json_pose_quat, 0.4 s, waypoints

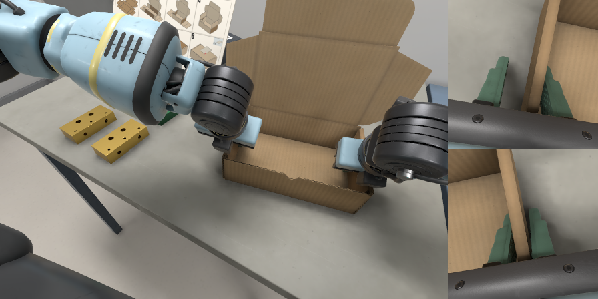R 562 -139 24, 53 -6 -85, 1 -100 8, 15. L 548 124 36, 53 8 -84, 2 -100 -9, 35. Base. Head 19 47. Camera 209 26 379, 65 22 -73, 32 -95 0
{"right": {"position": [0.562, -0.139, 0.024], "rotation": [0.038, 0.961, 0.018, 0.274], "gripper": 0.015}, "left": {"position": [0.548, 0.124, 0.036], "rotation": [0.045, -0.960, 0.003, -0.276], "gripper": 0.035}, "base": [0.000, 0.000, 0.000], "head": [0.331, 0.820]}

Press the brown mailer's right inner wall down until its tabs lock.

{"right": {"position": [0.567, -0.142, 0.002], "rotation": [0.078, 0.945, 0.027, 0.317], "gripper": 0.030}, "left": {"position": [0.550, 0.125, 0.035], "rotation": [0.046, -0.961, 0.004, -0.274], "gripper": 0.034}, "head": [0.329, 0.820]}
